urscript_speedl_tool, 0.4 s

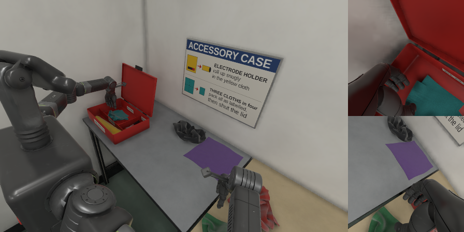R 204 596 359, -11 98 -13, 28 16 95, 50, tips 15 14 124, 21 79 126, 4 79 125, -12 80 122, -28 82 110. L -425 684 1132, 13 96 -24, 46 -27 -85, 39, tips 15 -20 124, 21 -74 125, 4 -74 125, -13 -75 122, -27 -76 110. Base. Camera 1559, 3 55 83, 100 -5 0

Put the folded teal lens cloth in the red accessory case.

speedl(in_tool([0.000, 0.000, 0.000, 0.00, 0.00, 0.00]), a=5) # right
rq_move(121) # right
set_thumb([0.000, 0.000, 0.000]) # right
set_index([0.000, 0.000, 0.000]) # right
set_middle([0.000, 0.000, 0.000]) # right
set_ring([0.000, 0.000, 0.000]) # right
set_little([0.000, 0.000, 0.000]) # right
speedl(in_tool([-0.001, 0.004, -0.026, 0.09, 0.01, 0.00]), a=5) # left
rq_move(150) # left
set_thumb([0.000, 0.000, 0.000]) # left
set_index([0.000, 0.000, 0.000]) # left
set_middle([0.000, 0.000, 0.000]) # left
set_ring([0.000, 0.000, 0.000]) # left
set_little([0.000, 0.000, 0.000]) # left
set_base([0.000, 0.000, 0.000])
